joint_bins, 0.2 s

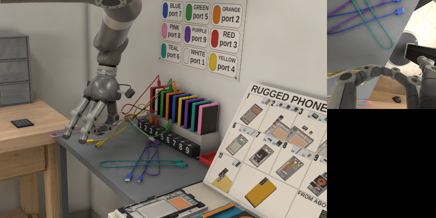R joints 59 84 66 108 124 -89 68, 503 -75 75, -21 -1 -98, -98 -5 21, 0, tips 0 -12 159, 30 103 172, 0 7 161, -30 103 173. Torso joints 916. Base. Camera -263 -810 473, 80 53 -29, 56 -83 4

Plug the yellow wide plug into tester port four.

134 131 130 127 126 123 115 0 128 128 128 128 128 128 128 128 128 128 128 128 128 128 128 128
